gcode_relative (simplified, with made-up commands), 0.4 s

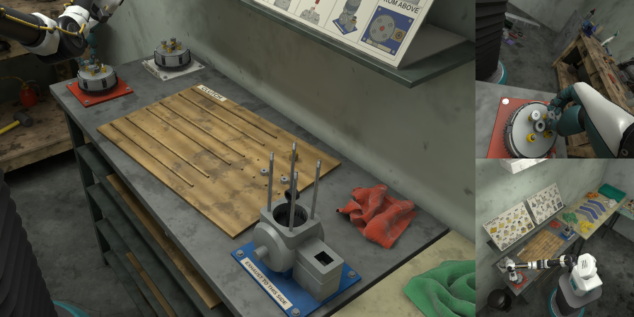R 520 -344 101, 0 0 -100, 8 100 0, 12, tips 15 32 125, 24 60 126, 6 60 126, -10 41 66, -21 39 59. Base. Camera -883 -508 759, 77 -17 -61, -21 -98 0

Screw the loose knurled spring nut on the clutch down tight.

G91 G1 X-1.1 Y-0.1 Z-0.2 A0.1 B-0.1 C-39.3 S0.0
M100 (thumb) 1.8 14.5 -5.1
M100 (index) -0.8 -5.2 -2.8
M100 (middle) 0.0 -4.5 -3.2
M100 (ring) 0.0 0.0 -2.2
M100 (little) 0.1 -0.1 -2.1
